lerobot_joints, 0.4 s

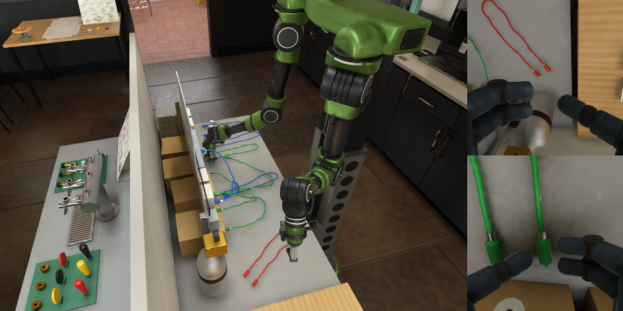R joints 25 1 64 -44 -46 -97, 416 -429 21, 8 2 -100, -16 99 0, 23, tips 0 -21 130, 12 20 130, -12 19 130. L joints 40 -11 135 -17 -99 -147, 301 426 352, 0 -18 -98, 19 97 -18, 23, tips 0 21 130, 12 -19 130, -12 -19 131. Torso joints 816. Base. Camera 591 911 1229, -17 -73 -66, -97 25 -2
{"right_j1.pos": 25.0, "right_j2.pos": 0.8, "right_j3.pos": 63.9, "right_j4.pos": -43.6, "right_j5.pos": -45.5, "right_j6.pos": -96.6, "right_grip.pos": 18, "right_thumb_x.pos": 0.0, "right_thumb_y.pos": -20.6, "right_thumb_z.pos": 129.7, "right_index_x.pos": 11.5, "right_index_y.pos": 19.7, "right_index_z.pos": 130.2, "right_middle_x.pos": -11.5, "right_middle_y.pos": 19.0, "right_middle_z.pos": 130.4, "left_j1.pos": 40.5, "left_j2.pos": -10.6, "left_j3.pos": 135.0, "left_j4.pos": -17.0, "left_j5.pos": -99.0, "left_j6.pos": -147.2, "left_grip.pos": 18, "left_thumb_x.pos": 0.0, "left_thumb_y.pos": 20.7, "left_thumb_z.pos": 129.7, "left_index_x.pos": 11.5, "left_index_y.pos": -19.4, "left_index_z.pos": 130.2, "left_middle_x.pos": -11.5, "left_middle_y.pos": -18.9, "left_middle_z.pos": 130.7, "t1.pos": 816.1, "forward.pos": 0.0, "left.pos": 0.0, "turn_left.pos": 0.0}

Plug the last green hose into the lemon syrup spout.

{"right_j1.pos": 25.5, "right_j2.pos": 3.3, "right_j3.pos": 56.4, "right_j4.pos": -47.2, "right_j5.pos": -40.7, "right_j6.pos": -93.2, "right_grip.pos": 18, "right_thumb_x.pos": 0.0, "right_thumb_y.pos": -21.4, "right_thumb_z.pos": 129.6, "right_index_x.pos": 11.5, "right_index_y.pos": 19.7, "right_index_z.pos": 130.1, "right_middle_x.pos": -11.5, "right_middle_y.pos": 18.9, "right_middle_z.pos": 130.5, "left_j1.pos": 40.4, "left_j2.pos": -10.6, "left_j3.pos": 135.0, "left_j4.pos": -17.0, "left_j5.pos": -99.0, "left_j6.pos": -147.2, "left_grip.pos": 18, "left_thumb_x.pos": 0.0, "left_thumb_y.pos": 20.7, "left_thumb_z.pos": 129.8, "left_index_x.pos": 11.5, "left_index_y.pos": -19.3, "left_index_z.pos": 130.3, "left_middle_x.pos": -11.5, "left_middle_y.pos": -19.0, "left_middle_z.pos": 130.7, "t1.pos": 816.1, "forward.pos": 0.0, "left.pos": 0.0, "turn_left.pos": 0.0}
